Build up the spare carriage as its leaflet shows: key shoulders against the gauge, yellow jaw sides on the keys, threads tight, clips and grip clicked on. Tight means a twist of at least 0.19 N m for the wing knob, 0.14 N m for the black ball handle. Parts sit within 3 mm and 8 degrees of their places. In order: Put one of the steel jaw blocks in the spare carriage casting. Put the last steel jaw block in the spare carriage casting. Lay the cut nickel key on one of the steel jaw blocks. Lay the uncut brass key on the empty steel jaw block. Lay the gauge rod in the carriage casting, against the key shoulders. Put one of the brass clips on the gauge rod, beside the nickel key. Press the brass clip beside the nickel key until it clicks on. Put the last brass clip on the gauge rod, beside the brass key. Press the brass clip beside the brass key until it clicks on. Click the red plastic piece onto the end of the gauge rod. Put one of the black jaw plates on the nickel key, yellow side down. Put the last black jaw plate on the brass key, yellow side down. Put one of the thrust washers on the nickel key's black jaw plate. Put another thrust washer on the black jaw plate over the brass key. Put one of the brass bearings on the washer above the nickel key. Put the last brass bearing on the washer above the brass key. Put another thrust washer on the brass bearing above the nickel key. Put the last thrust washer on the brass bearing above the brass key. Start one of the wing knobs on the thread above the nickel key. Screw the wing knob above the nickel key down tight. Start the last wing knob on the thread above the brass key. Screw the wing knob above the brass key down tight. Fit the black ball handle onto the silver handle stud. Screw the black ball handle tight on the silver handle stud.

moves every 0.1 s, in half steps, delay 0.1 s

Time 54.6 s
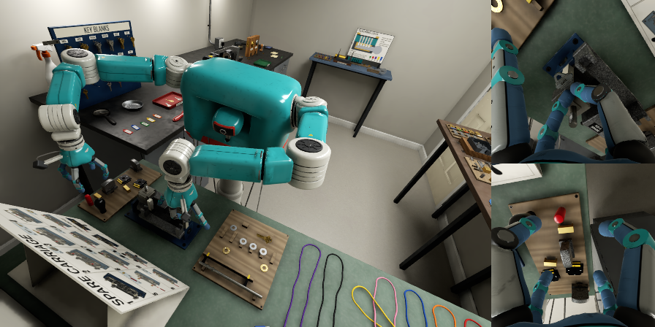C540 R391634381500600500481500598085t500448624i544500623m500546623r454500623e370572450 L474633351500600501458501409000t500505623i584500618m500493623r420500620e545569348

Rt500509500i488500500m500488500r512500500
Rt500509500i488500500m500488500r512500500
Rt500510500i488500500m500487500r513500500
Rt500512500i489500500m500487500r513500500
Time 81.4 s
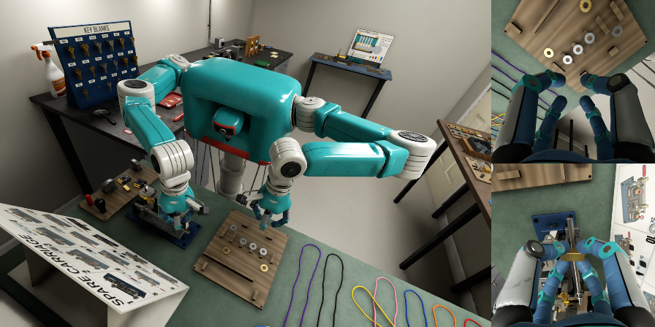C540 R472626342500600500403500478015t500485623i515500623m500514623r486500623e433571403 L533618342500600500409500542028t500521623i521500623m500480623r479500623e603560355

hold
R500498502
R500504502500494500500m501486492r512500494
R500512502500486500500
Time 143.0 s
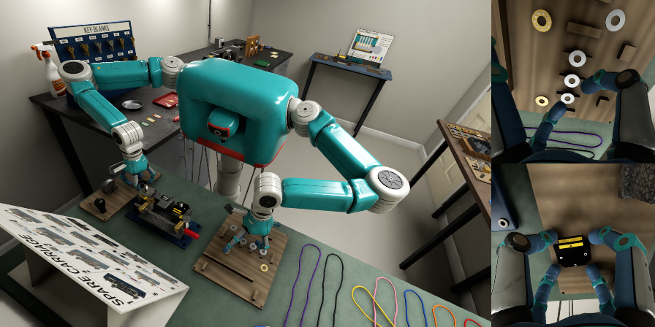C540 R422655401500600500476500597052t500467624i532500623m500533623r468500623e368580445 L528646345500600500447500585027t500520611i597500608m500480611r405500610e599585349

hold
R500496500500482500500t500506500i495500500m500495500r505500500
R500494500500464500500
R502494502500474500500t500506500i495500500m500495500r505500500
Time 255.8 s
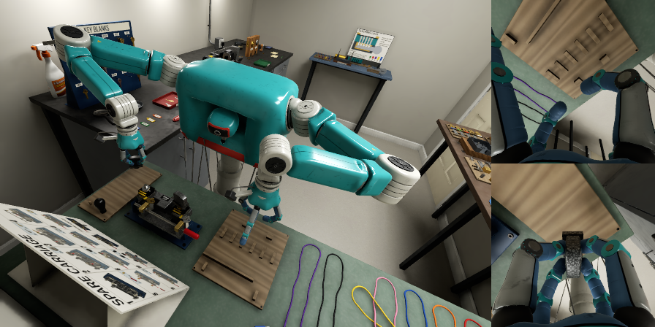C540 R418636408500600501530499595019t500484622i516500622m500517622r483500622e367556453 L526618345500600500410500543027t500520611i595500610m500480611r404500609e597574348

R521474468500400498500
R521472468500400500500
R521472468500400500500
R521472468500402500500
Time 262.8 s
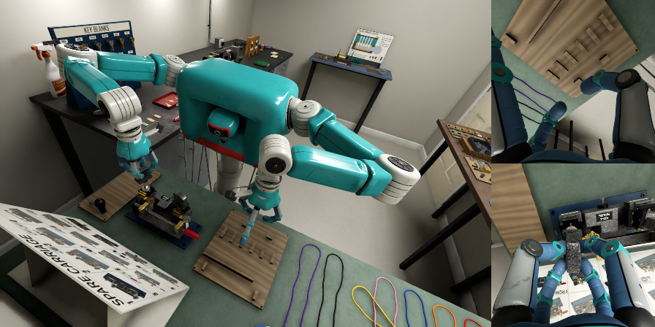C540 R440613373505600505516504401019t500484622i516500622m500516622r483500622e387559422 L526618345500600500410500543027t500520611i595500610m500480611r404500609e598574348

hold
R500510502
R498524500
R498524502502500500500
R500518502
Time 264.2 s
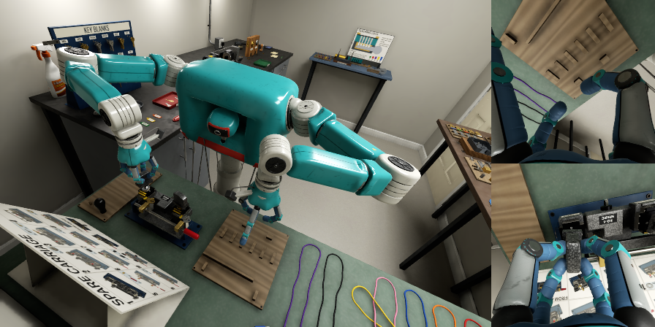C540 R440618373505600506516505401019t500484622i516500622m500516622r483500622e387561422 L526618345500600500410500543027t500520611i595500610m500480611r404500609e598574348

R502476502e502488502
R502490502
hold
hold
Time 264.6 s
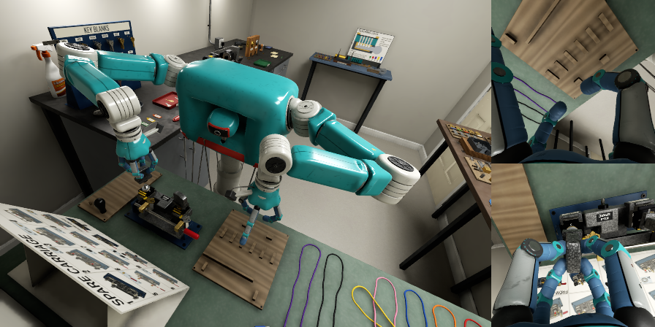C540 R440613373505600506516505401019t500484622i516500622m500516622r483500622e388558422 L526618345500600500410500543027t500520611i595500610m500480611r404500609e597574348

R501512504
R501524506
R503526504
R502518502
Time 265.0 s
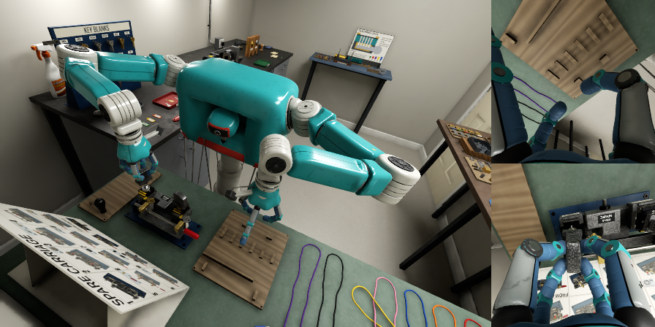C540 R440616373505600506516505401019t500484622i516500622m500516622r483500622e387560422 L526618345500600500410500543027t500520611i595500610m500480611r404500609e598574348

R500516502
R500514502
R500508502
hold
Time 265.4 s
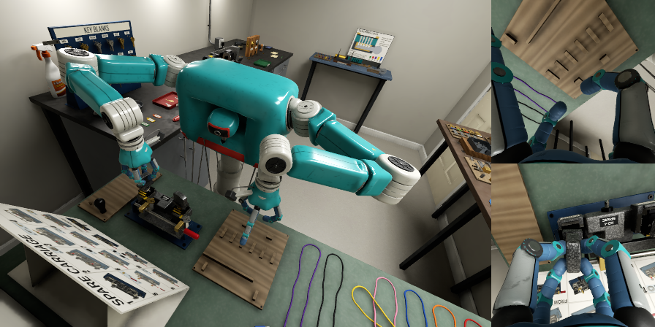C540 R440620373505600506516505401019t500484622i516500622m500516622r483500622e387562422 L526618345500600500410500543027t500520611i595500610m500480611r404500609e598574348

hold
R500502502502548500500t500522486i467500475m500468476r531500477
R499502504502596500500t500520487i469500478m500471479r529500480
R499502504502614502500t500519489i471500481m500473482r527500483
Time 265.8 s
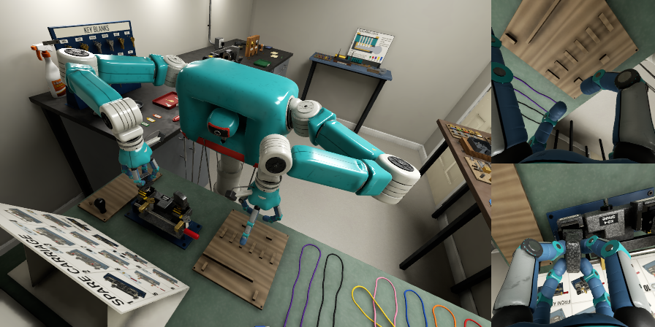C540 R440620373506600505512505401019t500484622i516500622m500516622r483500622e386562422 L526618345500600500410500543027t500520611i595500610m500480611r404500609e598574348

R499502504502616502500t500518490i473500482m500474483r525500484e494480511
R499502504502618502500t500517490i474500483m500475484r524500485
R499502506502618500500t500516491i475500485m500476486r523500486
R499502506502616500500i476500485m500477486
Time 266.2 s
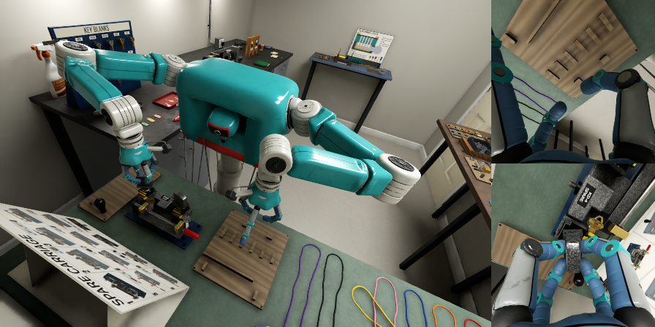C540 R440620373508600499434505425019t500484622i516500622m500516622r483500622e385558425 L526618345500600500410500543027t500520611i595500610m500480611r404500609e598574348

R499502506502616500500r522500487
R499502506502618502500
R501502506502618502500t500515492i477500486m500478487e514476496
R501502508502616500500r521500487
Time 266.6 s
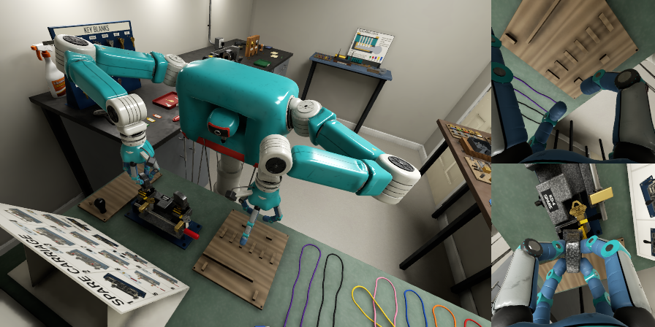C540 R440620373505600493400506502020t500484622i516500622m500516622r483500622e385555426 L527618345500600500410500543027t500520611i595500610m500480611r404500609e598574348

R501502508502616500500
R501502506502616500500r521500488
R503502506502616500500e519480491
R503502506502616500500
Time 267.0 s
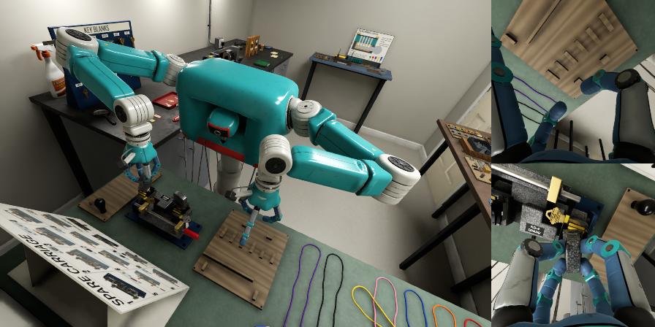C540 R440620373497600492445505584020t500484622i516500622m500516622r483500622e388550424 L526618345500600500410500543027t500520611i595500610m500480611r404500609e598574348

R503502506502618500500
R503502506500618500500
R503502506500616500500
R503502504502616498500e521486491
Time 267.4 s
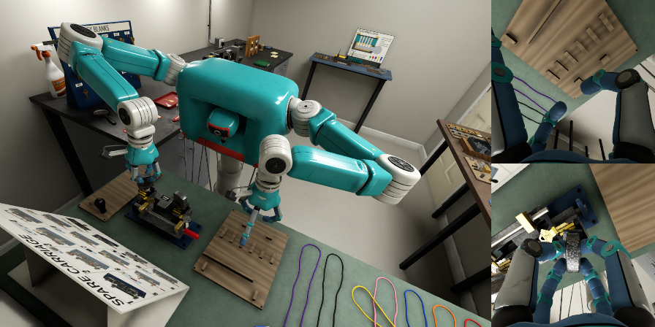C540 R440620373492600496528506596020t500484622i516500622m500516622r483500622e393546422 L526618345500600500410500543027t500520611i595500610m500480611r404500609e598574348

R503502504502616498500
R503502504500616500500
R503502504500616500500i477499487m500479488r521499488
R502502502500618500500
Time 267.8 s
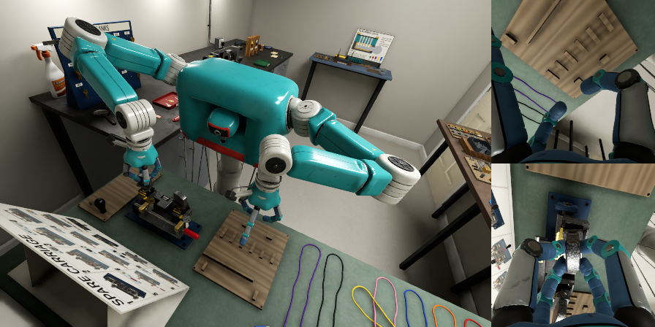C540 R440620373493600503591505541020t500484622i516500622m500516622r483500622e397543421 L526618345500600500410500543027t500520611i595500610m500480611r404500609e598574348

R502502502500610500500
R502502502500568500500
R503502504500524500500
hold
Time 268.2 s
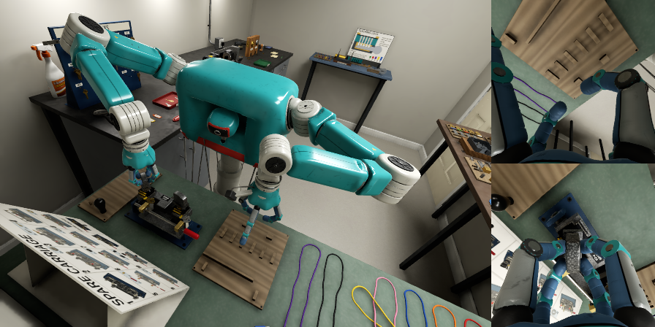C540 R440620373497600507595506471020t500484622i516500622m500516622r483500622e398541421 L526618345500600500410500543027t500520611i595500610m500480611r404500609e598574348

hold
Rt500512494i483499491m500484492r516499492
Rt500504498i494500497m500494497r506500497
Rt500499500i501500500m500501500r499500500
Rt500498500i502500500m500502500r498500500
R503502504500498500500t500497500i503500500m500503500r497500500
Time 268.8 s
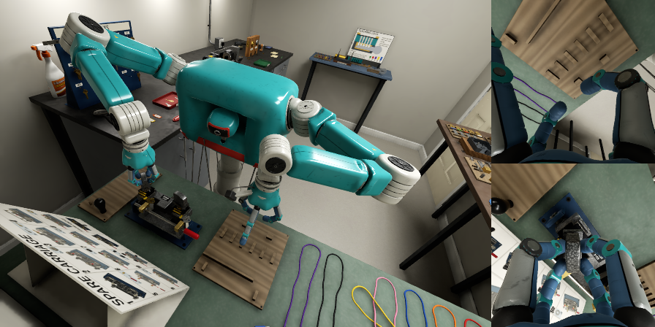C540 R440620373497600507595505469022t500482622i518500623m500518622r482500622e398541421 L526618345500600500410500543027t500520611i595500610m500480611r404500609e598574348

R503502504500490500500t500496500i504500500m500504500r496500500
R503502504500452498500t500489500i512500500m500512500r488500500
R503500504497410496500t500487500i514500500r487500500
R501498504495390495500t500492501i510500501m500508501r487500501
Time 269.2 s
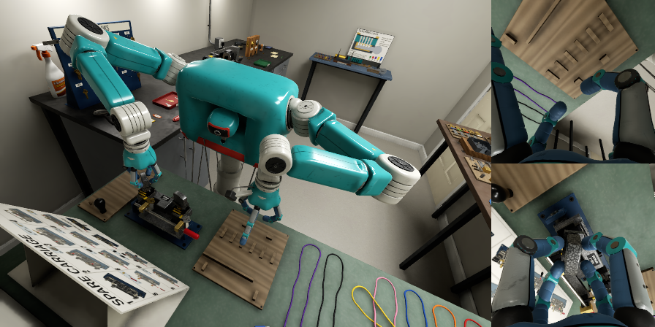C540 R440621373496600506600505494036t500475622i524500623m500524622r475500622e398542421 L526618345500600500410500543027t500520611i595500610m500480611r404500609e598574348

R501496506495386497500i504500501e483512507
R499496504497386496500t500501501r499500501
R500498502499386494500t500501500i499500500r503500500
R498498500501386494500r504500500
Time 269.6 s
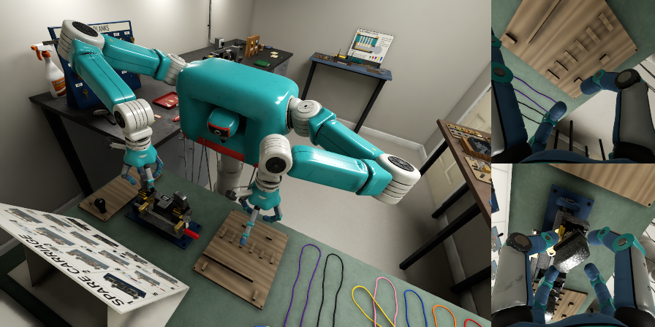C540 R440621374497600501570502571047t500469623i531500624m500530623r466500623e394545422 L527618345500600500410500543027t500520611i595500610m500480611r404500609e598574348

R498498500501386496500r503500500
R500498502499388496500r502500500e490516502
R500498502500388498500
R500498502500386500500
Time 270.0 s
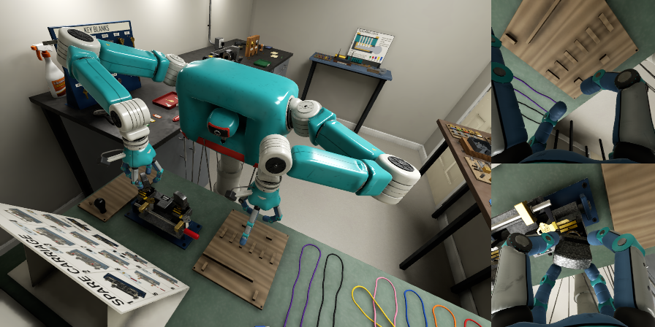C540 R440621373500600500503500600047t500470623i531500623m500530623r469500623e390550423 L526618345500600500410500543027t500520611i595500610m500480611r404500609e598574348

R500498502500386500500
R500496502500386500500
R500496502500386500500
R502498502500386500500e498512498
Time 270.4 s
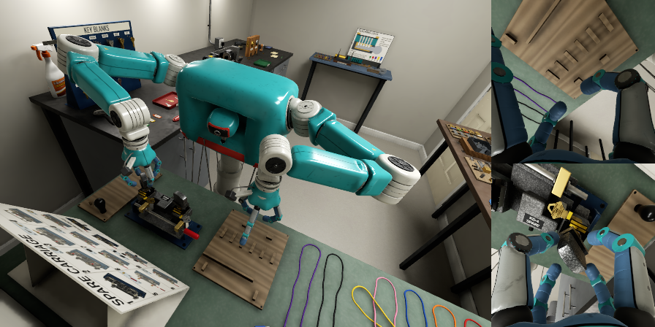C540 R440621373500600500420500560047t500470623i531500623m500530623r469500623e389554423 L526618345500600500410500543027t500520611i595500610m500480611r404500609e598574348

R500498500500386500500
R500498502500386500500
R500498502500386500500
R502496502500386498500
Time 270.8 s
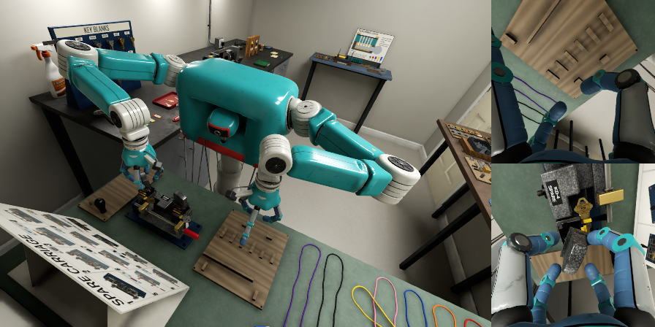C540 R440621373500600500402500478047t500470623i531500623m500530623r470500623e388557422 L526618345500600500410500543027t500520611i595500610m500480611r404500609e598574348

R502498502500386498500e500506498
R500498502500386500500
R500496502500394500500
R500498502500434500500
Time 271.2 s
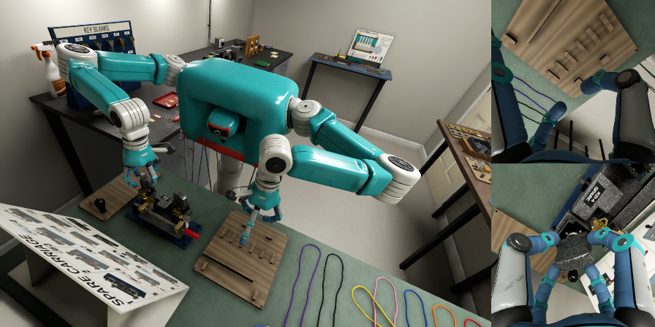C540 R440621373500600500452500412047t500470623i531500623m500530623r470500623e387559422 L526618345500600500410500543027t500520611i595500610m500480611r404500609e598574348

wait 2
R502498502500500500500
hold
Rt500504500i495500500m500495500r504500500
Rt500505500r505500500
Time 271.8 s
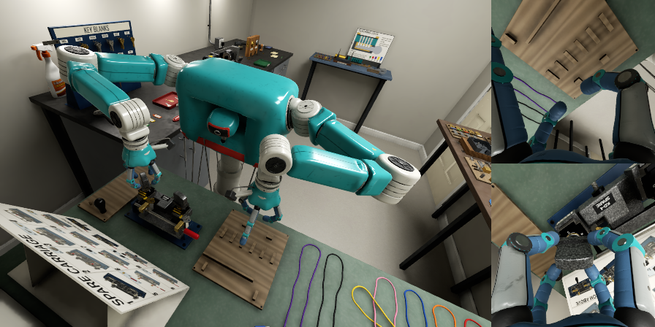C540 R440621373500600500470500405047t500470623i531500623m500530623r470500623e387561422 L526618345500600500410500543027t500520611i595500610m500480611r404500609e598574348

R500496502t500505500i495500500m500494500r505500500
R500496502500502500500t500505500i495500500m500494500r505500500
Rt500505500i495500500m500494500r505500500
Rt500505500i495500500m500494500r505500500
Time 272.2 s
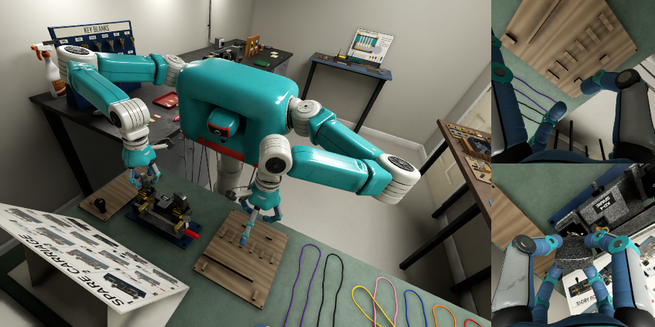C540 R440621373500600500469500405037t500475623i526500623m500525623r474500623e387561422 L526618345500600500410500543027t500520611i595500610m500480611r404500609e598574348

R500498502500510500500t500505500i494500500m500494500r505500500
R500498502500548500500t500505500i494500500m500494500r501500500
R500498502500588500500t500505500i499500500m500494500
R500498502500608502500t500505500m500498499
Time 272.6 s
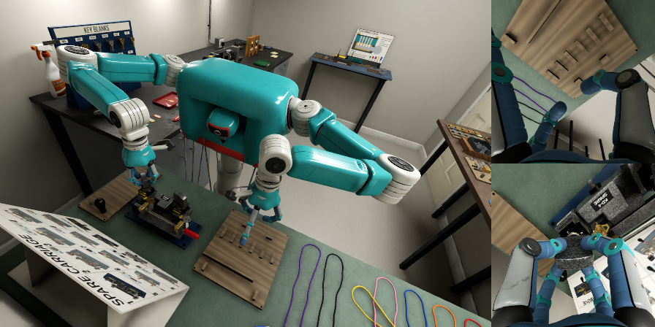C540 R440621373500600500462500408025t500481623i521500624m500519624r478500624e387560422 L526618345500600500410500543027t500520611i595500610m500480611r404500609e598574348

R500498502500612502500t500501500i496500499m500497499r503500499
R500498502500612500500t500506497i486500494m500488494r512500495
R500498502500612500500t500512493i477500489m500479489r521500490e504482501
R500498502500614500500t500517490i472500484m500474484r526500486
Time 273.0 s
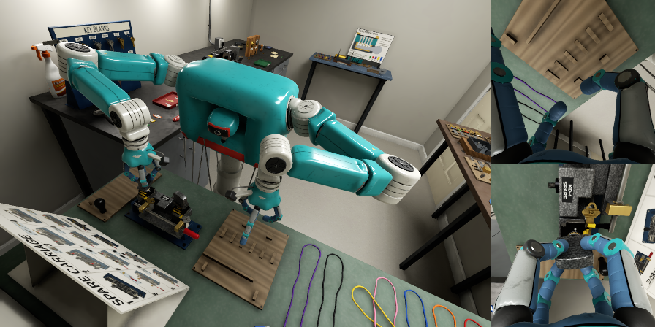C540 R440621373500600500404500473020t500484623i521500624m500517624r478500623e387558422 L526618345500600500410500543027t500520611i595500610m500480611r404500609e598574348

R500496502500614502500i474500485r523500488
R498496502500612502500t500515491m500476485
R498496502500612500500
R499496504500612500500
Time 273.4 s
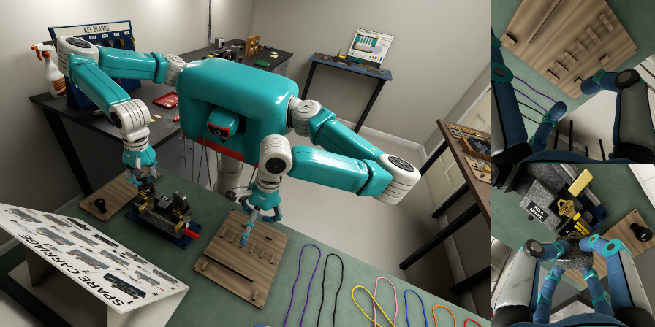C540 R440621373500600500411500545017t500485623i519500623m500515623r481500622e389555422 L526618345500600500410500543027t500520611i595500610m500480611r404500609e598574348

R499496504500612500500e507478503
R499496504500612502500
R499496504500614502500
R499496504500614500500
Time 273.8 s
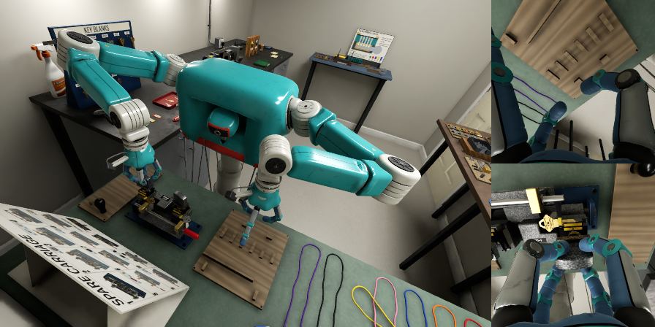C540 R440622373500600500484500599017t500485622i519500623m500515623r481500622e390551423 L526618345500600500410500543027t500520611i595500610m500480611r404500609e598574348

R499496506500612500500
R499496506502612500500
R501496506502612500500
R501496506500612500500e512474502
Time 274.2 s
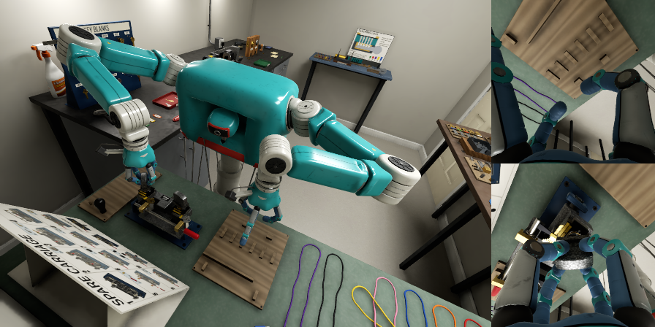C540 R440622373500600500563500577017t500485622i519500623m500515623r481500622e391548423 L526618344500600500410500543027t500520611i595500610m500480611r404500609e598574348

R501496506500612502500
R501496506502612502500
R503496506502604500500
R503496506500566500500
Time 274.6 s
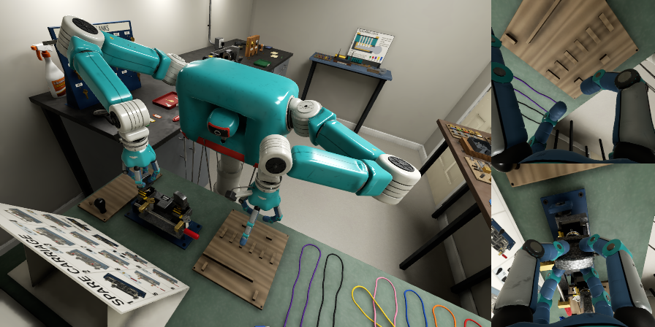C540 R440622373500600500600500504017t500485622i519500623m500515623r481500622e394543423 L526618345500600500410500543027t500520611i595500610m500480611r404500609e598574348

R503496506500524500500m501476485r521500489
Rm501476485
Rm501476485
Rt500512494i480500490m501481490r516500492
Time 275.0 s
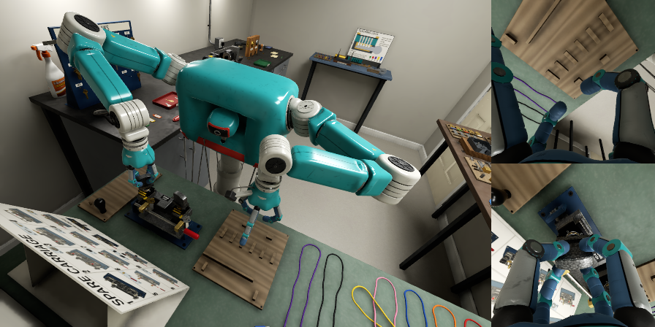C540 R440622373500600500597500475018t500484623i519500623m500516623r480500623e395541423 L526618345500600500410500543027t500520611i595500610m500480611r404500609e598574348

Rt500504498i493500497m500493497r506500498
Rt500499500i501500500m500501500r499500500
Rt500498500i502500500m500502500r498500500
R503496506500496500500t500497500i503500500m500503500r497500500
Rt500496500i504500500m500504500r497500500
R501498504500490500500t500488500i512500500m500514499r489500500
R500498502500450500500i509500500m500515499r487500500
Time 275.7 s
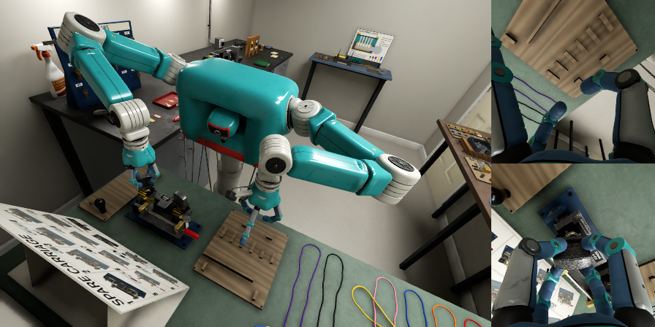C540 R440621373500600500597500476025t500481623i522500623m500519624r477500623e395541423 L526618345500600500410500543027t500520611i595500610m500480611r404500609e598574348

R500498502500408500500i506500500m500511499r491500500
R500498500500392500500m500504500r499500500
R502496502500388500500
R502496502500386500500m500499500
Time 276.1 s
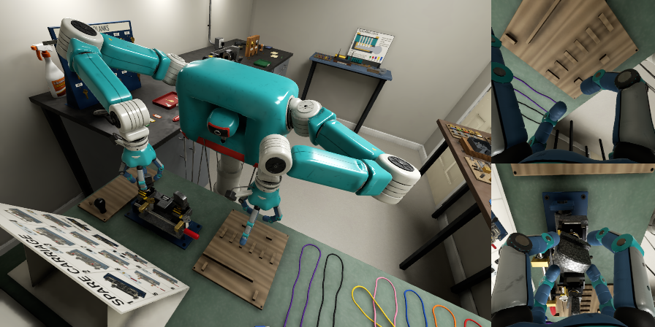C540 R440622373500600500591500541048t500470623i530500624m500532623r467500623e393545423 L526618345500600500410500543027t500520611i595500610m500480611r404500609e598574348

R500498502500386500500m500499500e492516499
R500498500500386498500m500499500
R500498502500386498500
R500496502498388500500
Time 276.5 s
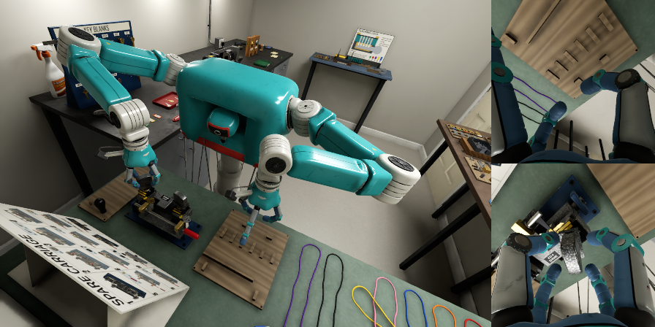C540 R440622373500600500538499592048t500470623i530500624m500531623r469500623e391549423 L526618345500600500410500543027t500520611i595500610m500480611r404500609e598574348

R500498502498388500500
R500498502500386500500e496512499
R500498502500386500500
R502496502500386500500
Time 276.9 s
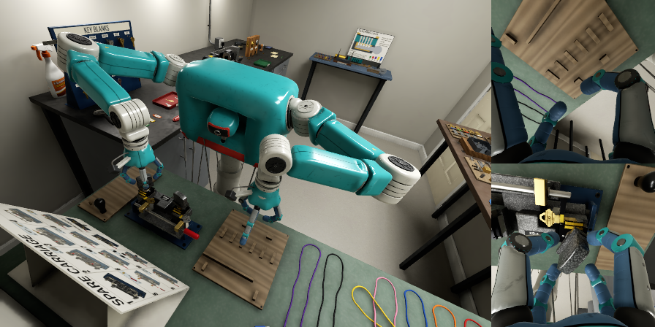C540 R440621373500600500446500584047t500470623i530500624m500530623r469500623e389553423 L526618345500600500410500543027t500520611i595500610m500480611r404500609e598574348

R502498502500386500500
R500498502500388500500
R500496502500388498500
R500498502500386498500e496510501
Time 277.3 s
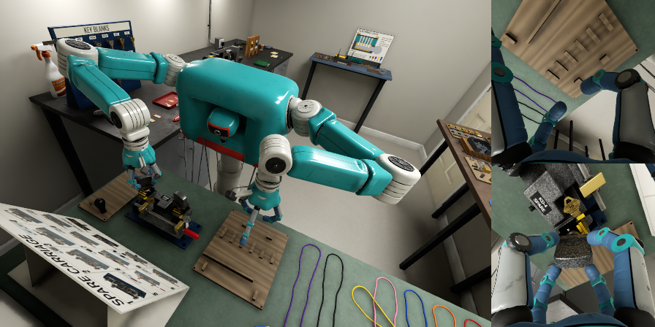C540 R440622373500600500401500515047t500470623i530500624m500530623r469500623e388556422 L526618345500600500410500543027t500520611i595500610m500480611r404500609e598574348

R500498500498386500500
R500498502498386500500
R502498502500386500500
R500496502500386500500
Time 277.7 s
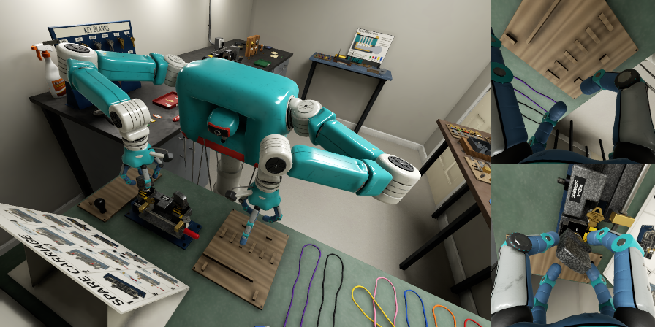C540 R440622373500600500417500444047t500470623i530500624m500530623r469500623e387559422 L526618345500600500410500543027t500520611i595500610m500480611r404500609e598574348

R500496502500394500500
R500498502500434500500
R502498502
hold
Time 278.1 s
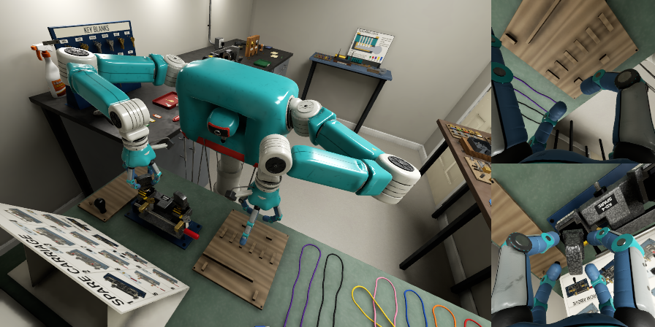C540 R440622373500600500475500403047t500470623i530500624m500530623r469500623e386562422 L526618345500600500410500543027t500520611i595500610m500480611r404500609e598574348

R502496502500500500500
hold
Rt500503500i495500499m500496500r504500500
Rt500504500i494500499r505500500
R500498502500502500500t500504500i494500500m500495500
Rt500504500i495500500m500495500r505500500
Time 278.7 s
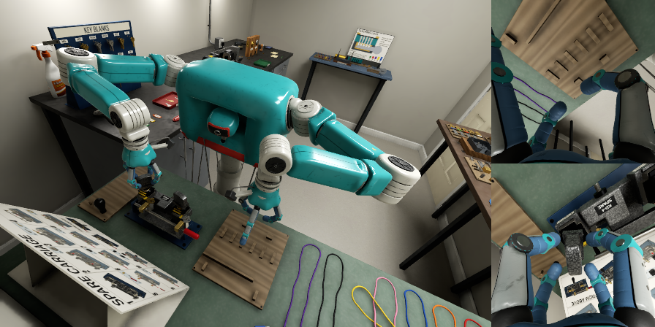C540 R440621373500600500475500403043t500472623i527500623m500528623r472500623e387562422 L526618345500600500410500543027t500520611i595500610m500480611r404500609e598574348

Rt500504500i496500500m500495500r505500500
R500498502500502500500t500504500i495500500m500495500r505500500
R500496502500510500500t500504500i495500500m500495500r505500500
R500496502500548500500t500504500i495500500m500501500r505500500e502486502
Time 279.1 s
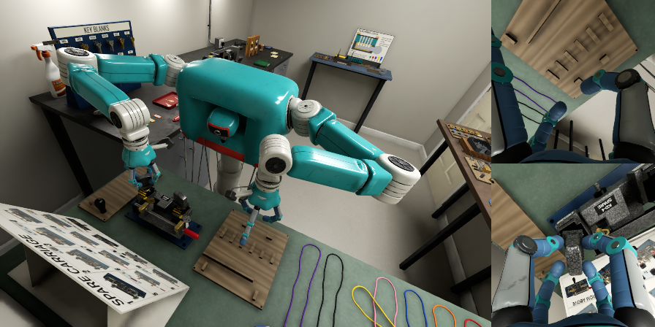C540 R440622373500600500474500403034t500477623i522500623m500524623r477500623e387562422 L526618345500600500410500543027t500520611i595500610m500480611r404500609e598574348

R500498502500590500500t500504500i495500500m500501500r505500500
R500498502500610502500t500499500i495500500r505500500
R500498502500612502500i499500500r505500500
R498498502500614500500r505500500
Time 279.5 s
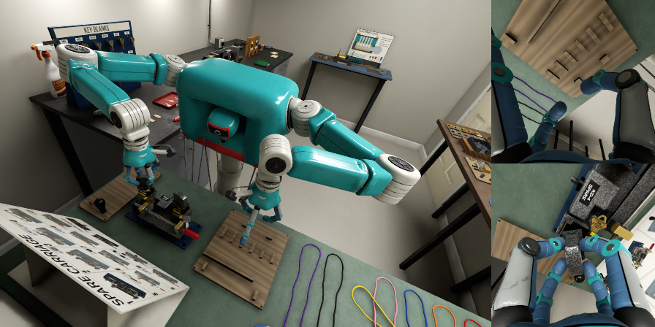C540 R440621373500600500426500432032t500479623i518500624m500524624r482500623e387559422 L527618345500600500410500543027t500520611i595500610m500480611r404500609e598574348

R498498502500614500500i500500499r505500500
R500498502500614500500t500505498i492500496m500493497r505500497
R500498502500614500500t500512495i483500492m500484493r514500492e504484501
R500498502500614500500t500513495i481500491m500481492r516500490
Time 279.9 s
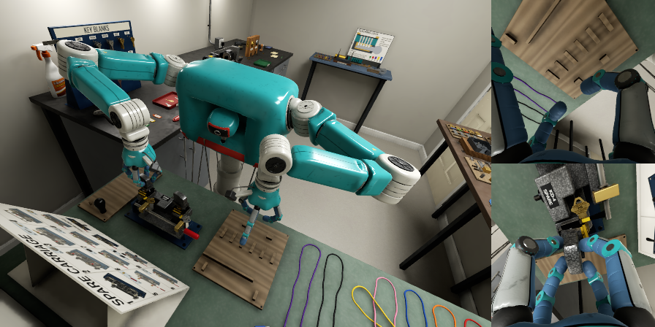C540 R440622373500600500401500511033t500478623i518500623m500524623r485500624e388557422 L526618345500600500410500543027t500520611i595500610m500480611r404500609e598574348

R500496502500614502500
R500496502500614502500r516500491
R500496502500614500500t500511495i482500491m500483492r517500490
R501496504500614500500t500513494i480500489m500481491r520500488e507478503
